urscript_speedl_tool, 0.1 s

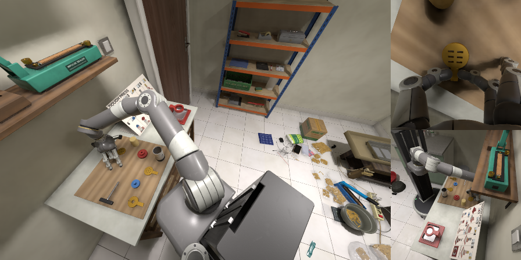R -548 802 425, 0 100 0, 36 0 -93, 9, tips 0 -20 159, 30 106 171, 0 13 161, -30 104 171. Base. Camera 1626, 0 79 61, 100 0 0

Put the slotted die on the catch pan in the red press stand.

speedl(in_tool([0.003, -0.002, -0.054, 0.00, 0.00, 0.00]), a=5)
rq_move(255)
set_thumb([0.000, 0.000, 0.000])
set_index([0.000, -0.019, 0.008])
set_middle([0.000, 0.000, 0.000])
set_ring([0.000, -0.041, 0.009])
set_base([0.000, 0.000, 0.00])
